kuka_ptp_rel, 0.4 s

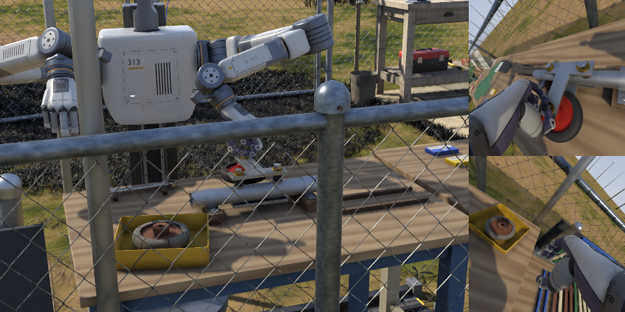R joints 99 47 -80 101 -111 82 -127, 609 -205 223, 0 0 -100, 100 0 0, 45, tips 15 17 124, 24 76 126, 6 77 125, -10 40 66, -21 39 59. L joints 112 42 -114 127 72 -100 136, 466 213 103, 0 0 -100, -59 -81 0, 4, tips 19 -33 106, 20 -59 107, 7 -45 62, -10 -43 56, -22 -42 51. Torso joints 594. Base. Camera 2090 -86 651, -94 16 -31, 17 98 -2

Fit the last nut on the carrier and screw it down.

R: PTP_REL {A1 -0.06, A2 -0.10, A3 -0.06, A4 -0.07, A5 -0.08, A6 -0.04, A7 0.03}
R: GRIP(44.5)
L: PTP_REL {A1 2.21, A2 12.05, A3 -2.77, A4 6.64, A5 -12.67, A6 17.95, A7 -32.22}
L: GRIP(0.0)
